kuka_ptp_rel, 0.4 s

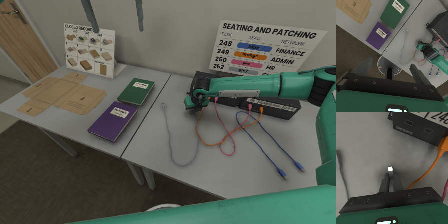R joints 88 42 -109 102 -110 63 -118, 624 -206 14, 26 2 -97, 8 -100 0, 14. L joints 111 20 -74 81 -72 115 -113, 573 70 453, 0 0 -100, 0 -100 0, 110. Torso joints 546. Base. Camera 132 -10 585, 66 -8 -75, -12 -99 0

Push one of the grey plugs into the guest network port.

R: PTP_REL {A1 1.88, A2 0.63, A3 0.34, A4 1.27, A5 1.46, A6 1.39, A7 0.01}
R: GRIP(0.1)
L: PTP_REL {A1 0.12, A2 0.03, A3 0.08, A4 0.08, A5 0.10, A6 0.08, A7 0.11}
SET_torso({t1 -0.9})
